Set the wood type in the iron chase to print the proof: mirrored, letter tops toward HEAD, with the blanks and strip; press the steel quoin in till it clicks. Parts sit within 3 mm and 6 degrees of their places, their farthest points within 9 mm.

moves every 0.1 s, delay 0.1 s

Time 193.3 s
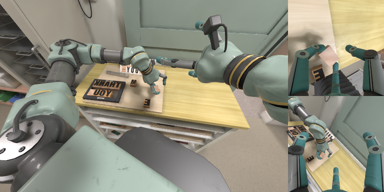C550 R531542326466529589594500535142t500418647i571541647m429541647e617515255 L517611362548587511585451519061t500537647i534479647m467478647e419553347

L436493497500511500500i497500500
L436497497500510500500i496502499m503501499
L436498497500510500500m504502499
L436499497500510500500i496503499m504503499
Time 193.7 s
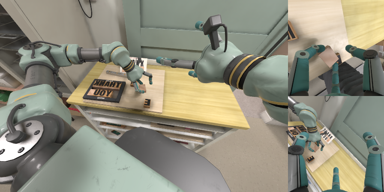C550 R531542326466529589594500535142t500418647i571541647m429541647e618515255 L496609361549587505586451509061t500537647i533479647m467479647e400552336

L436499497499511500500i496503499m504503499
L436500497500511500500m504503499
L436500497500511500500i496502499
L438504497500510500500m505502499
